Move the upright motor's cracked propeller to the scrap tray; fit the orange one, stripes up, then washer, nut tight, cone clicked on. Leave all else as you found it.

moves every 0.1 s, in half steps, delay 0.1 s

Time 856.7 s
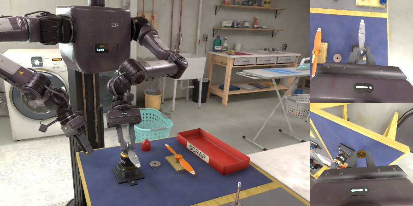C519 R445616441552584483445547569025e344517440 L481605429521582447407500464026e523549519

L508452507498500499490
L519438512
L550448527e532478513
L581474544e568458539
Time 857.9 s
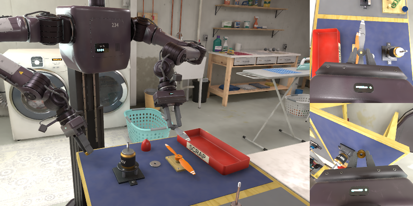C519 R445616441552584483445547569025e344517441 L523593450520582446406500466026e549538552

L596500551
L594498548498502499500
L592504548
L592512548
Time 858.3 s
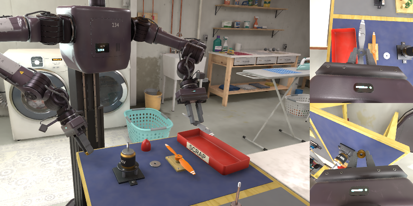C519 R445616441552584483445547569025e344517440 L544593461519582446406500467026e552536571

L583526543500500500500
L565544536
L543552525
L521552513
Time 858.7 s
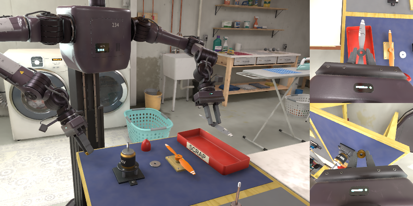C519 R445616441552584483445547569025e344517440 L563599470519582446406500467026e551534583

L508542507500502500500
L501530504
L499516504
L498504501
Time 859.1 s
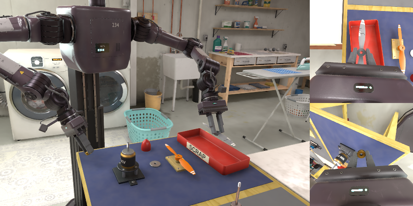C519 R445616441552584483445547569025e344517440 L566609472518582446405500468026e550536584

hold
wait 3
L498498501
L498498499
hold
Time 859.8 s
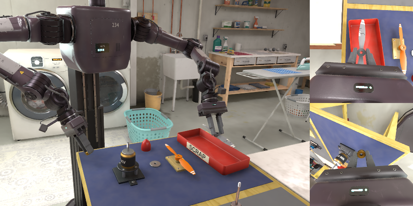C519 R445616441552584483445547569025e344517440 L566610472518582446405500468026e550537584

hold
L496500501
L485508500500496500500
L474518497500492500500
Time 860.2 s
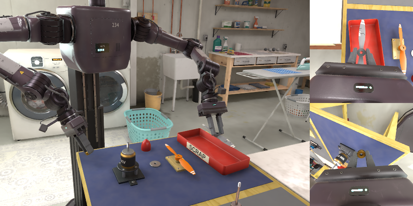C519 R445616441552584483445547569025e344517440 L566610471518582446405500468026e550537584

L472532496498490499500
L478546498498492499500
L487548500
L496542501
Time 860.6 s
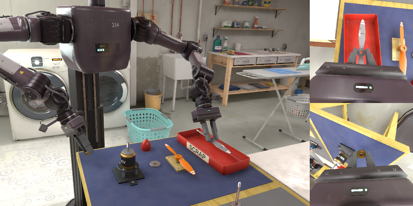C519 R445616441552584483445547569025e344517440 L560617470522582446408500462026e549541582

L499536502500500500500
L498530501
L499518502
L499510502
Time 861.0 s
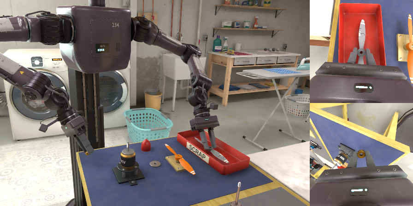C519 R445616441552584483445547569025e344517440 L560626470522582447408500462026e548544580

L499506504
hold
hold
L499498502500500500500
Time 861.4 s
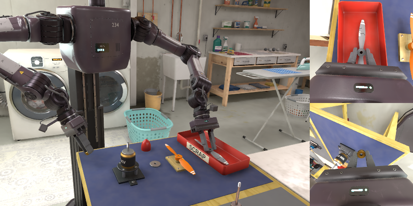C519 R445616441552584483445547569025e344517440 L560627470522581446408500462026e548545580

hold
hold
hold
L499498502500500500518
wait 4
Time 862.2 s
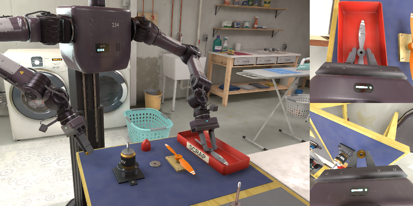C519 R445616441552584483445547569025e344517440 L560627470522581446408500462038e548545580

hold
L499492502
L499476504
L494458500
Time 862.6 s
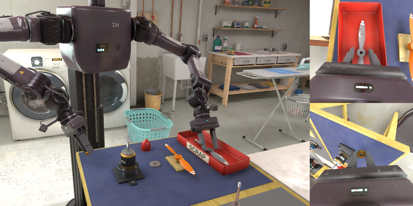C519 R445616441552584483445547569025e344517440 L560625470522581446408500462044e548544580

L485440494502502501500
L468440482
L440464464502502501500
L419488449502504501500
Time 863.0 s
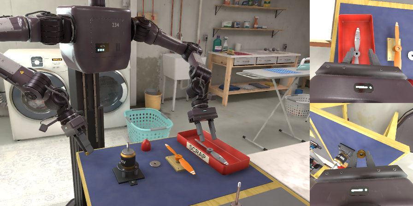C519 R445616441552584483445547569025e344517440 L555614467522582447407500463044e549541580

L414498444500504500500
L420500447500504500500
L426500455
L436498462500504500500
